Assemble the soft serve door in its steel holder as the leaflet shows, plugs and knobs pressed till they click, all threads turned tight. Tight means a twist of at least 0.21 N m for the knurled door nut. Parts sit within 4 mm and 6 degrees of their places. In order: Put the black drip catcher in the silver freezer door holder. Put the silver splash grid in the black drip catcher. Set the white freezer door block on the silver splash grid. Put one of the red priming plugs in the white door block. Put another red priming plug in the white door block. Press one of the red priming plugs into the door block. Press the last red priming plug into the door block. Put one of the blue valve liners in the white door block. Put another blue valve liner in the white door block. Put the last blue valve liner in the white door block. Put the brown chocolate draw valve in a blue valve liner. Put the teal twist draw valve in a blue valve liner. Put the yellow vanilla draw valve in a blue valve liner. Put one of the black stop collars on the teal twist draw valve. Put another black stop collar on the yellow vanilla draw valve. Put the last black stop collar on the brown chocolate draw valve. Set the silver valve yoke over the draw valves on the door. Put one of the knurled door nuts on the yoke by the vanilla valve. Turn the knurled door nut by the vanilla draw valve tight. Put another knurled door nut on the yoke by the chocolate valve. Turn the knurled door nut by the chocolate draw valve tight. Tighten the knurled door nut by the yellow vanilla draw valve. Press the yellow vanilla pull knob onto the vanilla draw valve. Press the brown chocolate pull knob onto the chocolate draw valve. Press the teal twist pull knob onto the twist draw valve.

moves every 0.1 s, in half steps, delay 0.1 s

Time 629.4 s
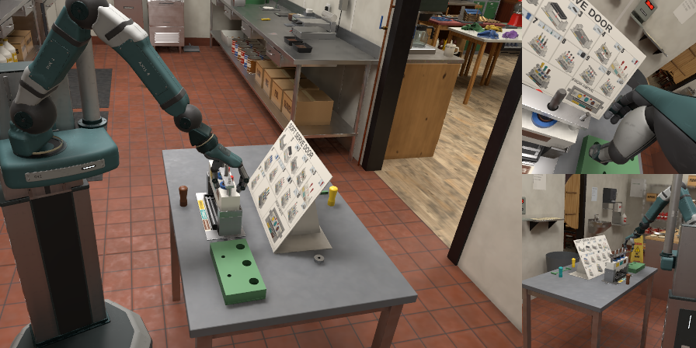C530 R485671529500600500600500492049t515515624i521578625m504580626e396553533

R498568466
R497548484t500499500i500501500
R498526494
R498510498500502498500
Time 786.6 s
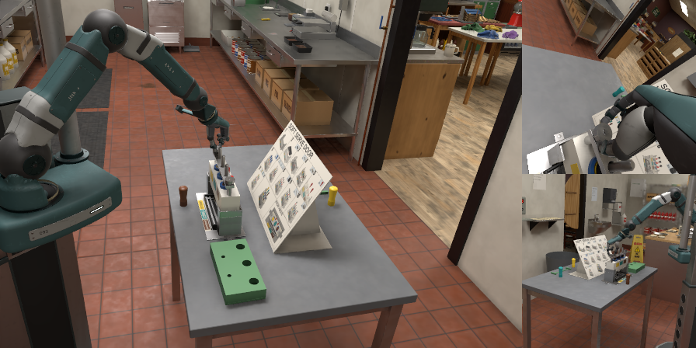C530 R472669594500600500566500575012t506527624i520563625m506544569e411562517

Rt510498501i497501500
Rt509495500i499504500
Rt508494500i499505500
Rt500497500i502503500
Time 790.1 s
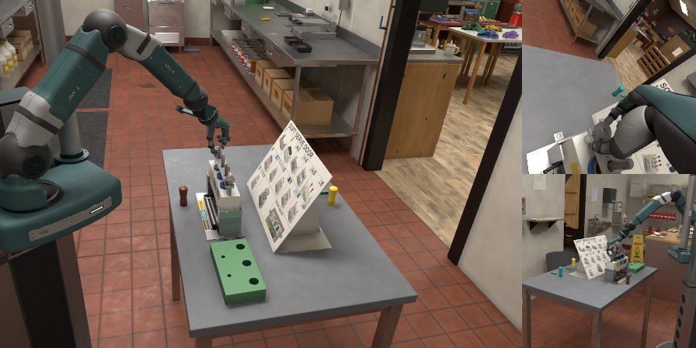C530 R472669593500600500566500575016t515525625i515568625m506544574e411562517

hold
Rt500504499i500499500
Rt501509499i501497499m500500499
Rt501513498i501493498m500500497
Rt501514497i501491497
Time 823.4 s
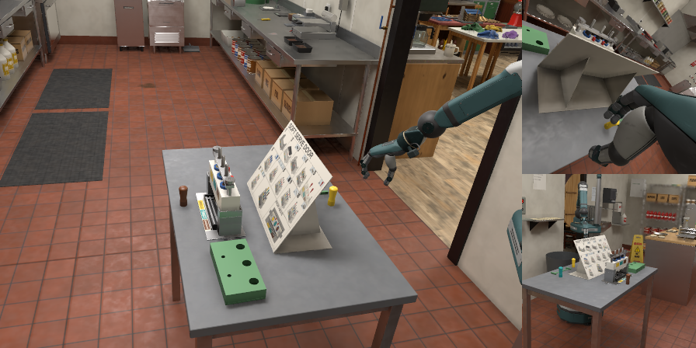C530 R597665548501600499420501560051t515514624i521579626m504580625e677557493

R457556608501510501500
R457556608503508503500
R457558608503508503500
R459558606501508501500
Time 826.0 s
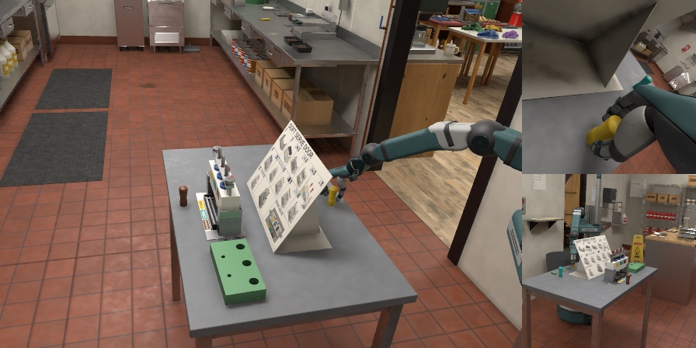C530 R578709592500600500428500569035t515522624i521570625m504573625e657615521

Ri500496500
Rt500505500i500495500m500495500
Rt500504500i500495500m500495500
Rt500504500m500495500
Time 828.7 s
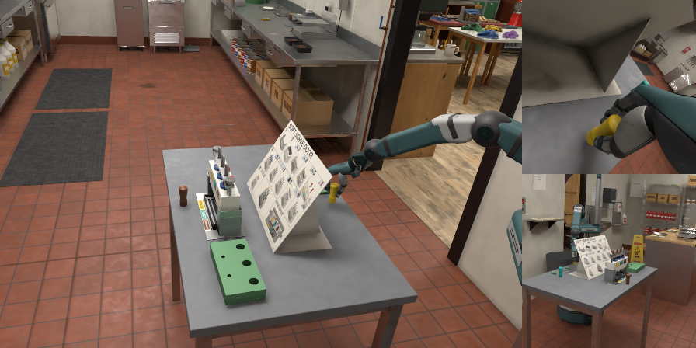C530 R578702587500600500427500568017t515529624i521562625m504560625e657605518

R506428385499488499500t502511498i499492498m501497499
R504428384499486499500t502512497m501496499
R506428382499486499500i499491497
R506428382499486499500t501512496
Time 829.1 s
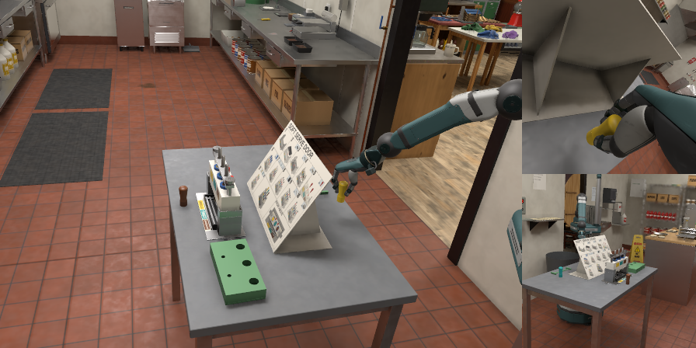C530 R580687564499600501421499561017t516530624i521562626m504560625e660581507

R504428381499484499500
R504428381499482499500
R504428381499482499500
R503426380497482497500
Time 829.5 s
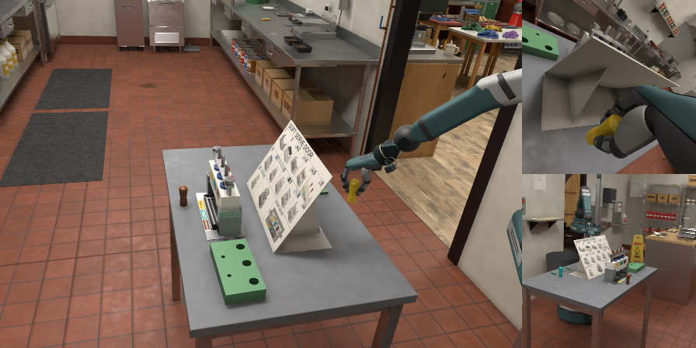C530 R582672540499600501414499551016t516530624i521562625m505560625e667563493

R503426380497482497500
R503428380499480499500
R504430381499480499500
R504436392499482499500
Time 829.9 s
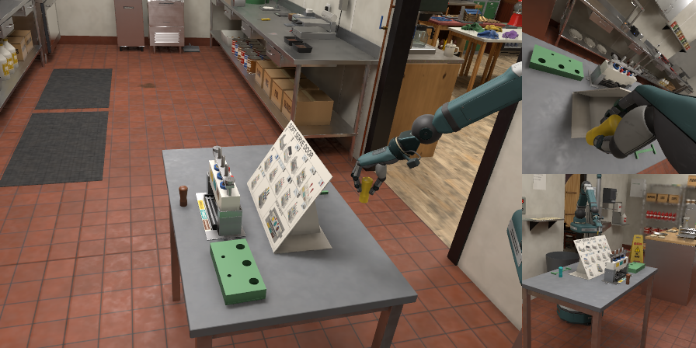C530 R584656516499600501408499539016t516530624i521562625m505560625e677552479

R501446408499484499500
R499462434499488499500
R497476456499492499500
R498490476t501510498i500492498m500497499
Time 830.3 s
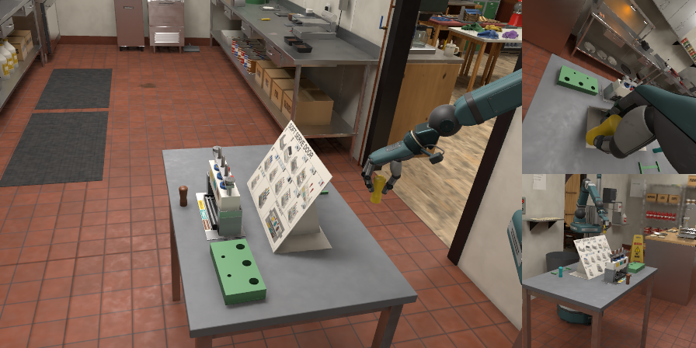C530 R585644498500600501404499528016t516530624i521562625m505560625e686546472

Rt501508498i500494498m500498499
hold
Rt501509498
R501502499
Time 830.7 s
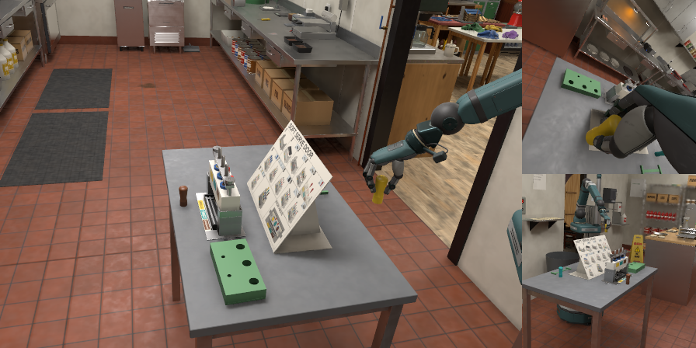C530 R585643495500600500404500527017t516529624i521562625m504560625e687546471

hold
B499500498
B494500491
B487500480
B480501469
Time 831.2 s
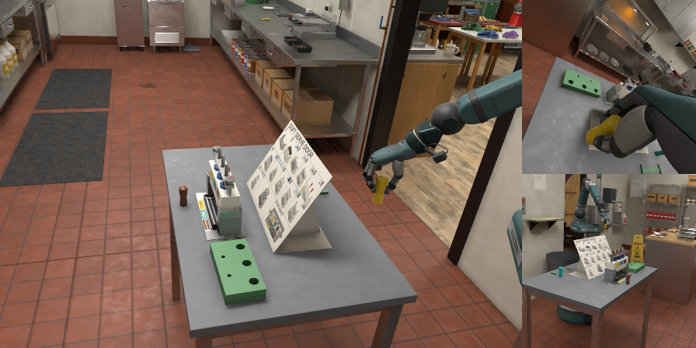C530 R585643495500600500404500528017t516529624i521562625m504560625e686546470

R500500500 B474501459
B468501451
B463502443
B458502434
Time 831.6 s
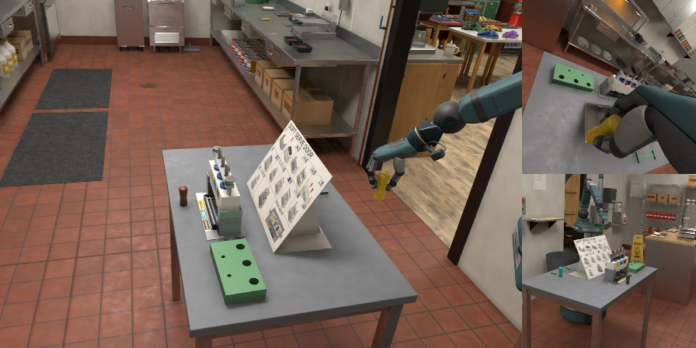C530 R587643500500600500408500538017t516529624i521562625m504560625e685546463

B454503429
R500502500 B451503424
R502502501 B450504421
B448504419
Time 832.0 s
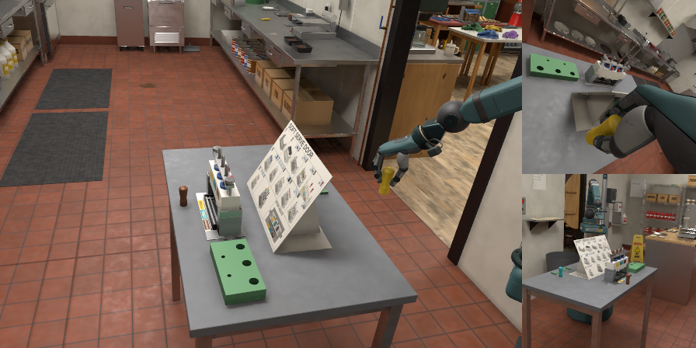C530 R593643508500600500418500557017t516529624i521562625m504560625e681546451

B448504419
B448504421
B450504423
B452504426
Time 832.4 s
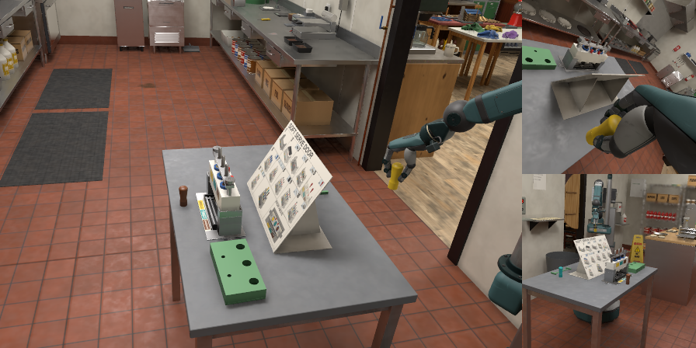C530 R601643515500600500434500575017t516529624i521562625m504560625e673546439

B456503431
B460503439
R500502500 B465502446
B470502455
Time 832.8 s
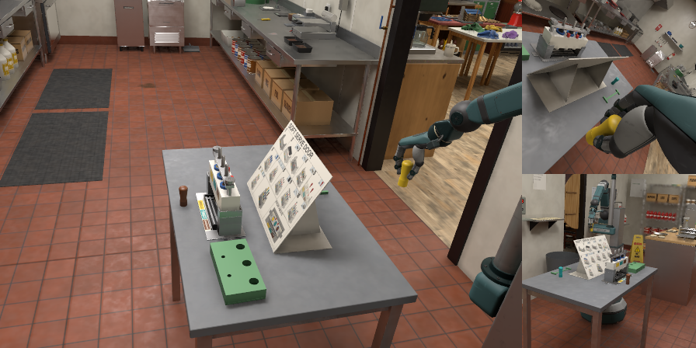C530 R609643519500600500451500587017t516529624i521562625m504560625e664546430

B476501464
B482501473
R500502500 B490501483
R500502500
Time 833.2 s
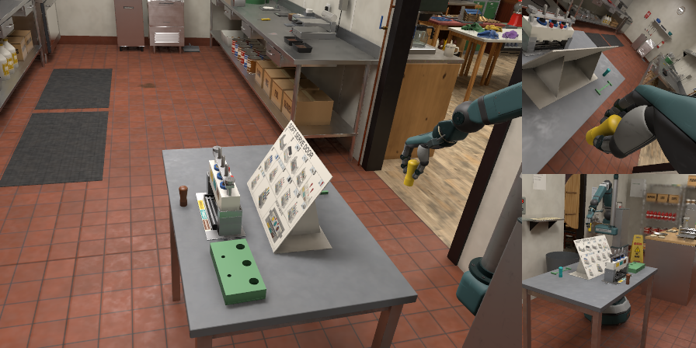C530 R613643520500600500461500592017t516529624i521562625m504560625e658546426

hold
hold
hold
B500500500
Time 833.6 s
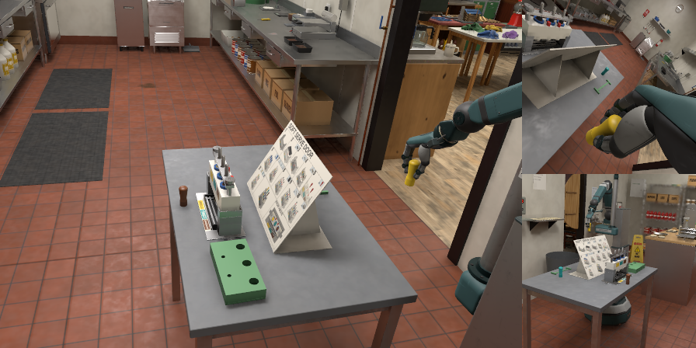C530 R614643521500600500462500592017t516529624i521562625m504560625e657546426

B498500500
B493500500
B487500500
B479500501
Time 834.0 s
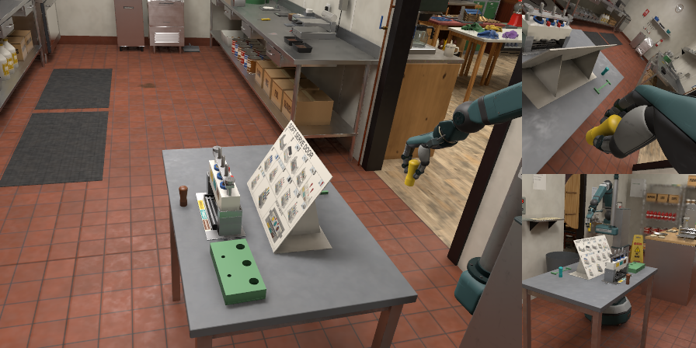C530 R613643521500600500462500592017t516529624i521562625m504560625e656546425

B472500501
B466500501
B460500501
B454500501
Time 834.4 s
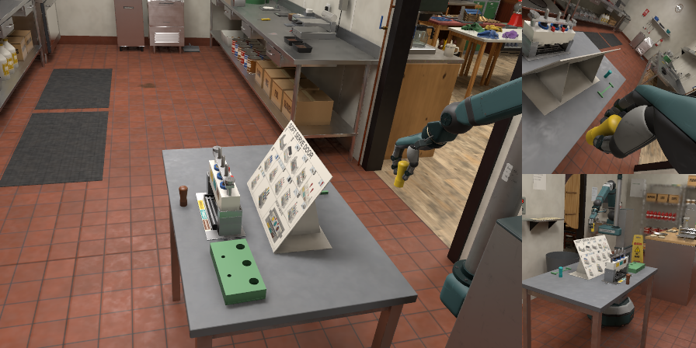C530 R603643517500600500463500593017t516529624i521562625m504560625e646546422

B448500500
B444500499
B440500498
B436500498
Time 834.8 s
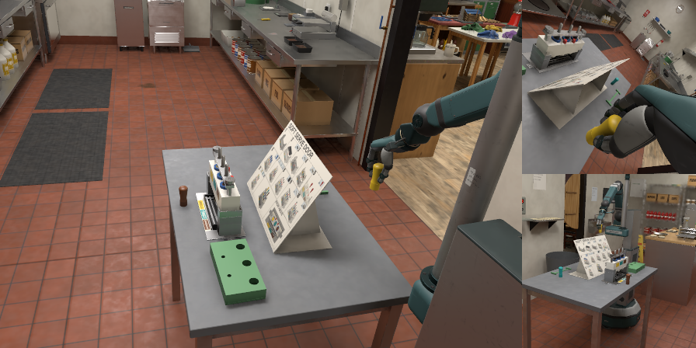C530 R584643511500600500463500593017t516529624i521562625m504560625e626546415

B432499498
B429499497
B427500496
B426500494
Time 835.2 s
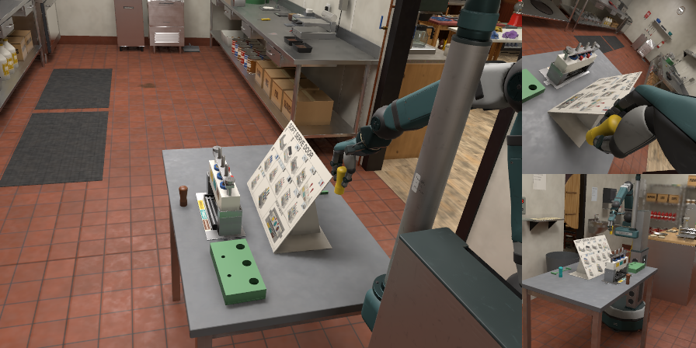C530 R557643502500600500463500593017t516529624i521562625m504560625e599546407

B426500496
B426500496
B426500496
B427500496
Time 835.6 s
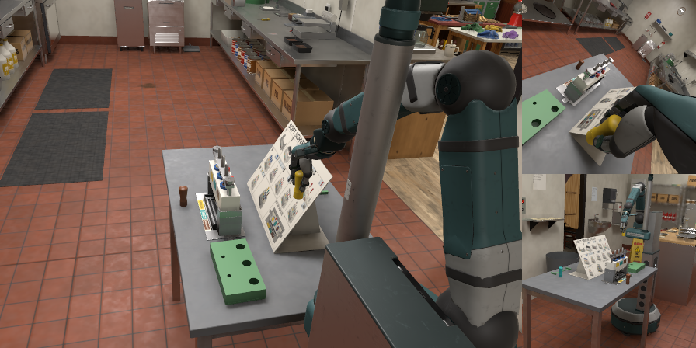C530 R529643494500600500465500594017t516529624i521562625m504560625e569546397

B430500496
B433500496
B436500496
B439500496
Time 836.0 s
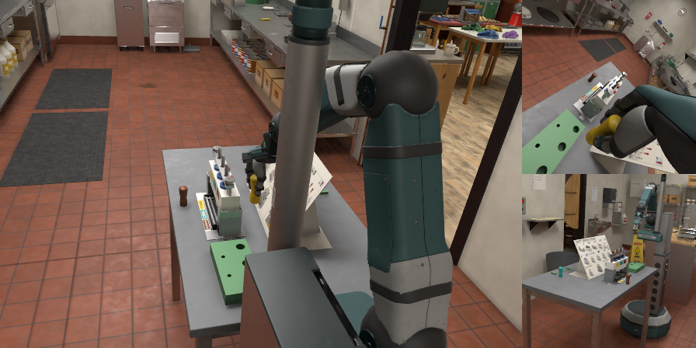C530 R501643485500600500466500594017t516529624i521562625m504560625e541546389

B444500497
B449500497
B454500497
B460500497
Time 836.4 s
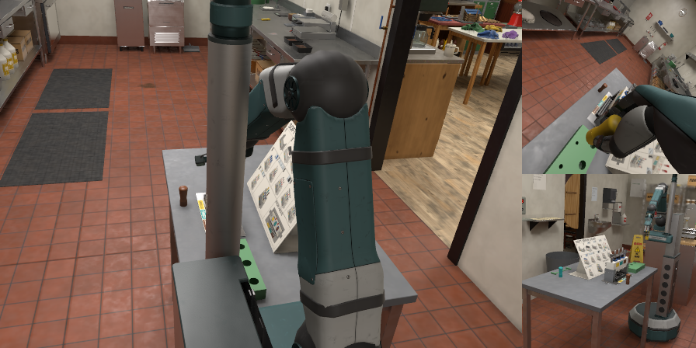C530 R479643479500600500466500594017t516529624i521562625m504560625e518546382

B466500498
B472500499
B479500499
B487500499
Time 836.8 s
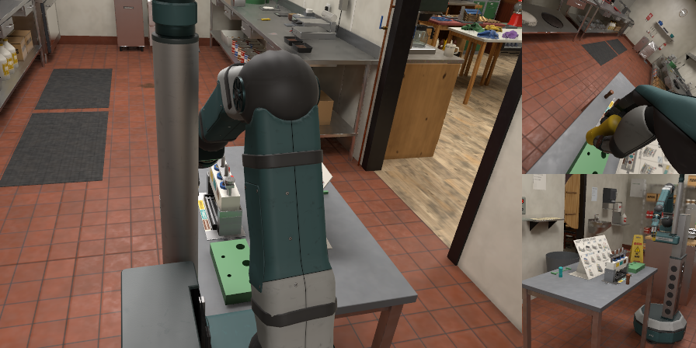C530 R466643475500600500467500594017t516529624i521562625m504560625e504546378

B494500499
B497500498
B495500493
B490500485
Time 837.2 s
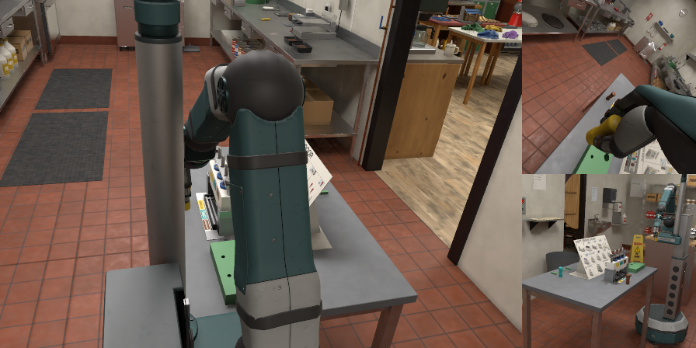C530 R463643474500600500467500595017t516529624i521562625m504560625e500546377

B485500477
B480500471
R502502499 B476501464
B472501457
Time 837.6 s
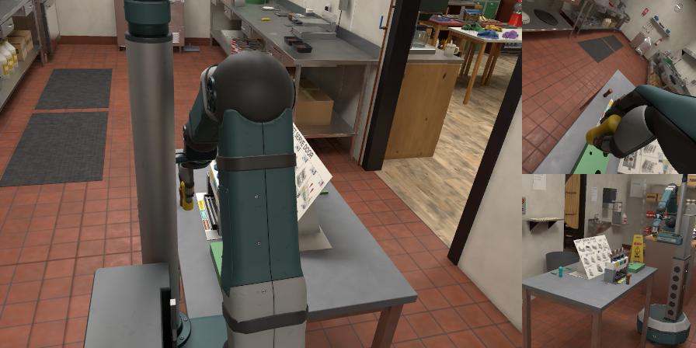C530 R465643475500600500473500596017t516529624i521562625m504560625e496546375

B467501452
B463502447
B459502440
B456502436
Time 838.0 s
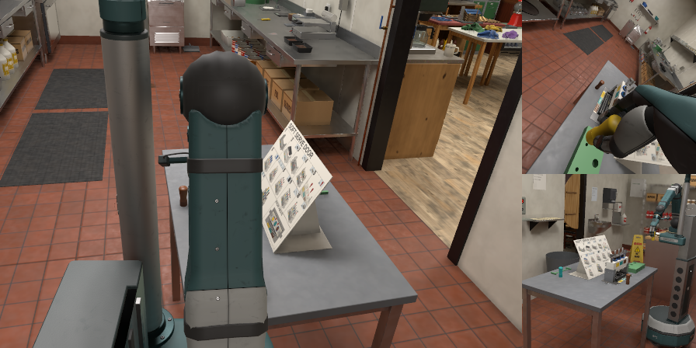C530 R470643475500600500487500599017t516529624i521562625m504560625e488546372

R503502501 B453503432
B450503426
B447504423
B445504420
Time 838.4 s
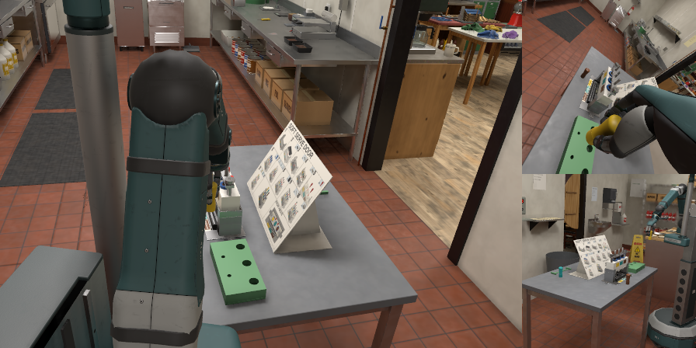C530 R478643474500600500507500600017t516529624i521562625m504560625e475546370

B443504418
B442504417
B442505415
B441505413
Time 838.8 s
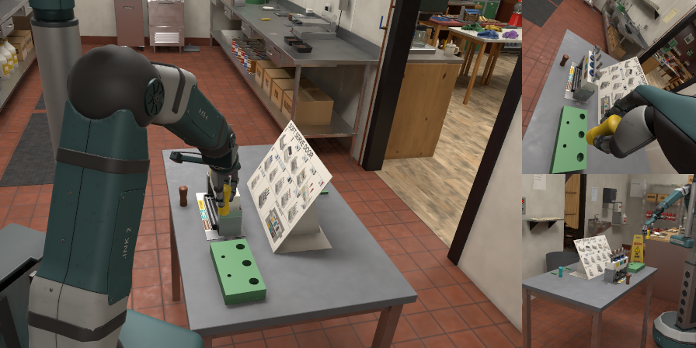C530 R487643471500600500531500595017t516529624i521562625m504560625e458546371

B441505415
B441505416
B442505416
B442505417
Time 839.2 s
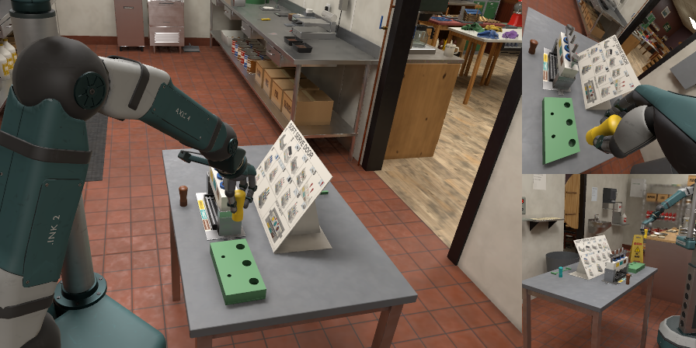C530 R495643466500600500554500584017t516529624i521562625m504560625e442546376

B444505421
B446504423
B449504427
B452504430
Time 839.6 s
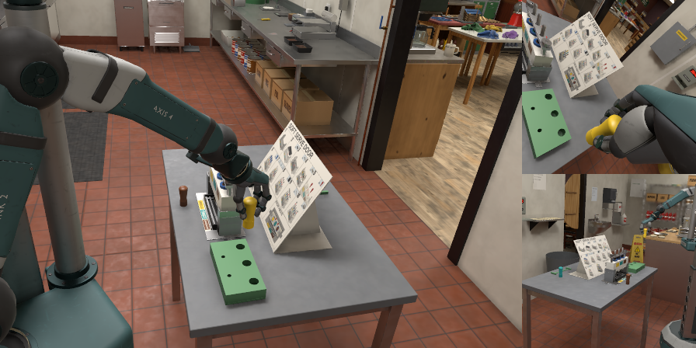C530 R501643459500600500573500569017t516529624i521562625m504560625e428546385

B454504434
B458503440
B461503446
R500500500 B465503451
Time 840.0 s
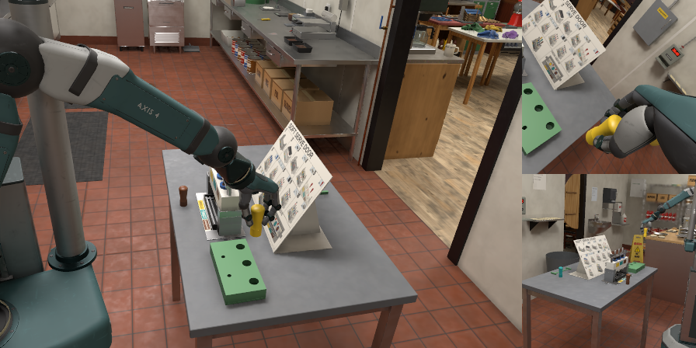C530 R505643452500600500585500553017t516529624i521562625m504560625e418546394

B469502456
B474502464
B478502470
B482501477
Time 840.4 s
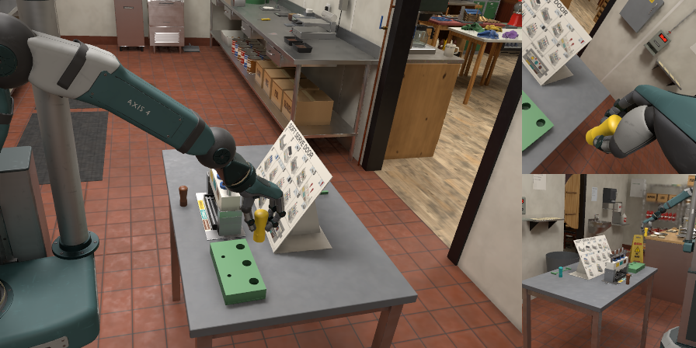C530 R507643448500600500592500540017t516529624i521562625m504560625e413546402

R500502500 B487501484
R498502502 B492501490
hold
R500502498 B496501498
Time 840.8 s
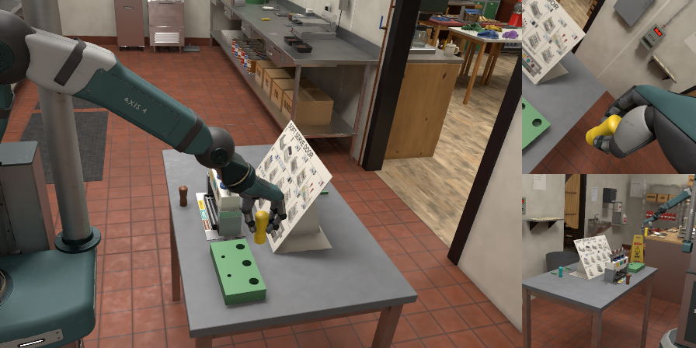C530 R507643447500600500594500535017t516529624i521562625m504560625e411546406

B490501497
B482501498
B474501503
B466501506
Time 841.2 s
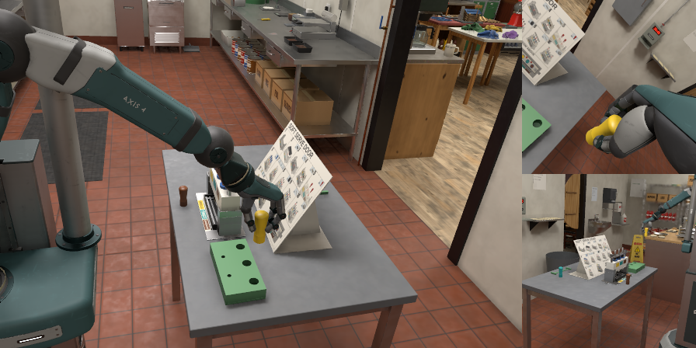C530 R507643448500600500594500534017t516529624i521562625m504560625e410546409

B459500508
B453500509
B447499508
B441499508
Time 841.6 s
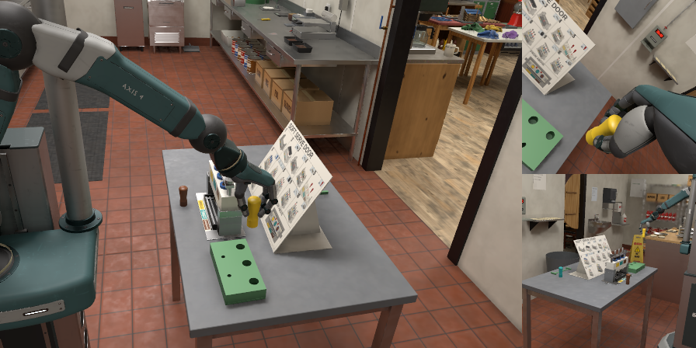C530 R502643464500600500594500534017t516529624i521562625m504560625e405546425

B437499507
B434499505
Rt500508498m500497498 B430498505
B428498504
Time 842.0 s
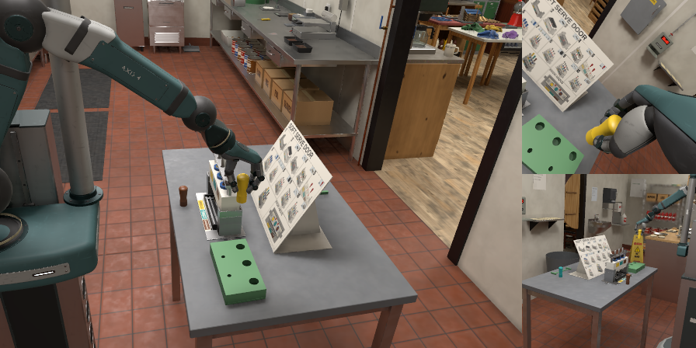C530 R495643490500600500594500534017t516529624i521562625m504560625e398546451

B427498501
B427499500
B427499499
B428499499
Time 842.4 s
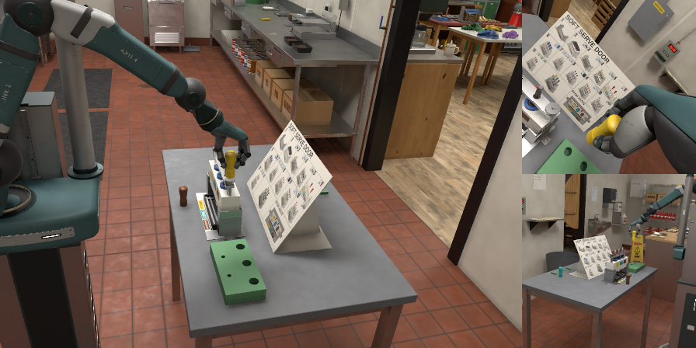C530 R486643520500600500594500535017t516529624i521562625m504560624e389546480

B430499499
B434499498
B438499498
B442499498
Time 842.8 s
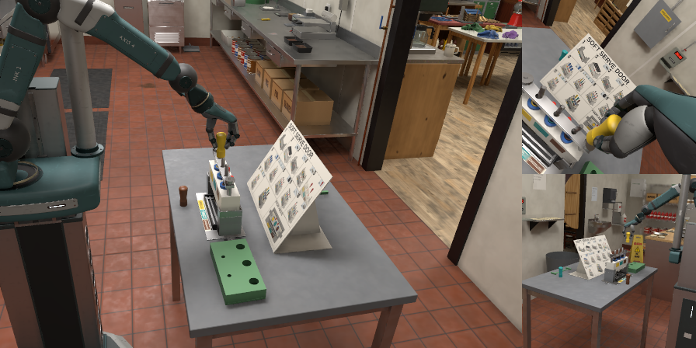C530 R477643549500600500594500535017t516529624i521562625m504560624e381546509

B448499497
B454499497
B460499497
B467499498
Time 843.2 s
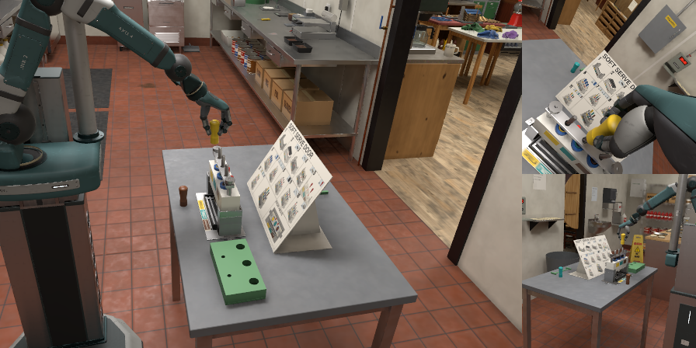C530 R471643571500600500594500535017t516529624i521562625m504560624e374546530

B474499498
B482500498
B490500498
hold
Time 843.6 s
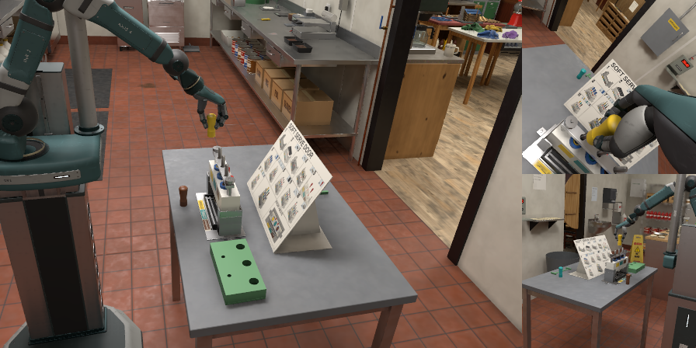C530 R468643582500600500594500534017t516529624i521562625m504560624e371546542

hold
hold
hold
hold
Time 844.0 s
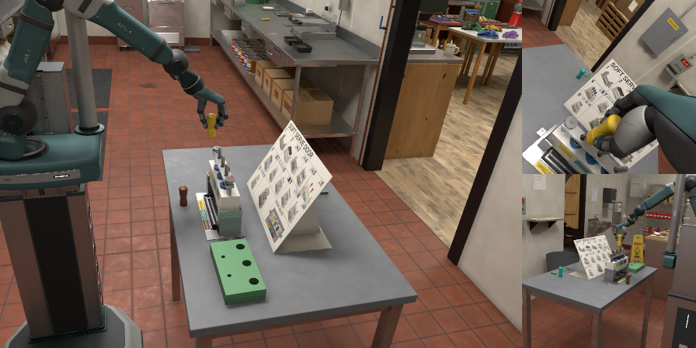C530 R468643581500600500594500534017t516529624i521562625m504560624e371546542

hold
hold
R510508500500502500500t500509498m500498500
R520516500502504502500
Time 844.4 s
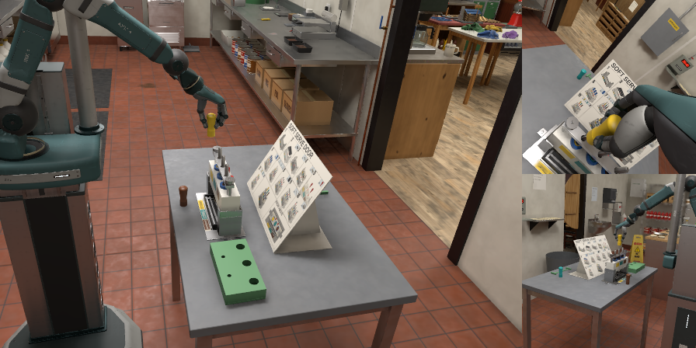C530 R467643582500600500594500534017t516529624i521562625m504560624e371546542

R531526500502506502500
R533534500504508501500
R524530499
R512522500
